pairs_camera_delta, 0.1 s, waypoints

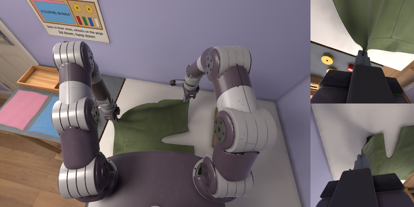R 174 -24 834, 0 53 85, 7 85 -53, 3. L -236 90 865, 0 53 85, 1 85 -53, 4. Base. Head 0 58. Camera 1665, 0 -53 -85

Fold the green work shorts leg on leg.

R: position x=+4 y=+31 z=-56 rotation rx=-0.5 ry=+1.0 rz=+1.6 grip=-1 | L: position x=+1 y=+12 z=-26 rotation rx=+0.2 ry=-0.8 rz=-0.8 grip=-2 | base forward=+1 left=+0 turn_left=+0.1 | head pan=-0.3 tilt=+0.2
